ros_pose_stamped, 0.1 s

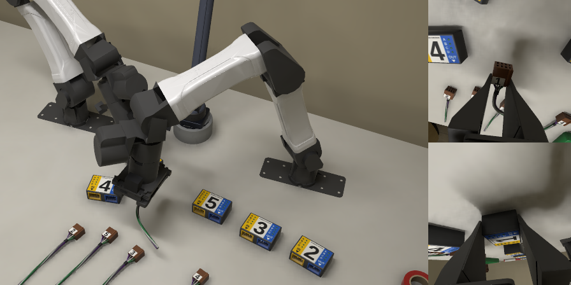R 145 -100 872, 21 47 -86, -92 39 -1, 50. L 277 -1 920, 7 -13 -99, 9 99 -13, 22. Camera 942 326 1775, -69 -20 -69, -31 95 4
right_pose: {position: {x: 0.1450, y: -0.0997, z: 0.8716}, orientation: {x: -0.532, y: 0.803, z: 0.144, w: 0.225}}
right_gripper: {position: 0.0497}
left_pose: {position: {x: 0.2766, y: -0.0012, z: 0.9198}, orientation: {x: 0.044, y: 0.996, z: -0.064, w: 0.038}}
left_gripper: {position: 0.0221}

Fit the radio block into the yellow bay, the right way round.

right_pose: {position: {x: 0.1504, y: -0.1001, z: 0.8716}, orientation: {x: -0.579, y: 0.770, z: 0.158, w: 0.217}}
right_gripper: {position: 0.0397}
left_pose: {position: {x: 0.2747, y: 0.0123, z: 0.9321}, orientation: {x: 0.044, y: 0.993, z: -0.093, w: 0.060}}
left_gripper: {position: 0.0121}
